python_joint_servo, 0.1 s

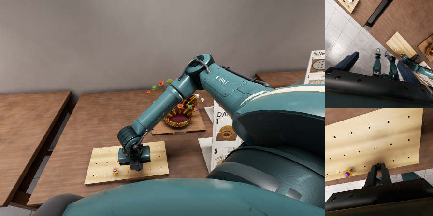R joints 78 28 -119 110 -113 62 -61, 334 -95 65, -2 1 -100, -48 -88 0, 14. L joints 123 42 -98 92 -65 103 -128, 449 201 484, 0 0 -100, 0 -100 0, 110. Torso joints 460. Base. Head -36 46. Camera 95 -47 639, 57 -41 -72, -58 -81 0
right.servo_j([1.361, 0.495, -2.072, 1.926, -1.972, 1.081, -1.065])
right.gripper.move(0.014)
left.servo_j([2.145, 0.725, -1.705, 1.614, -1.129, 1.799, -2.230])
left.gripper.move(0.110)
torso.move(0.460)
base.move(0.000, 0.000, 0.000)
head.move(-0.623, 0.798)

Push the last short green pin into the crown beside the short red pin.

right.servo_j([1.359, 0.495, -2.073, 1.924, -1.974, 1.078, -1.065])
right.gripper.move(0.000)
left.servo_j([2.145, 0.724, -1.705, 1.613, -1.129, 1.799, -2.231])
head.move(-0.620, 0.796)
